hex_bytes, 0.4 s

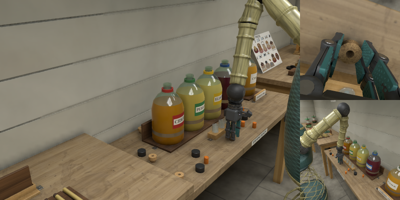R 400 735 1378, 0 100 0, -66 0 -75, 33. Base. Camera 770, -1 36 93, 100 3 0

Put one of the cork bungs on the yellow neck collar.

7F07F3744800800800C7E800800800
